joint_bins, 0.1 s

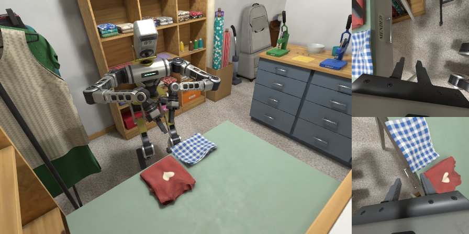R joints 96 31 -90 92 -98 64 -31, 557 -55 885, 41 31 -86, 90 1 44, 50. L joints 71 36 -78 128 -128 80 -2, 403 31 815, 44 -31 -84, -89 -4 -46, 31. Torso joints 269. Base. Camera 1349 -228 1523, -78 24 -57, 34 94 -7

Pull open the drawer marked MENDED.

128 128 128 128 128 128 128 115 126 119 122 122 112 132 136 71 128 128 128 128
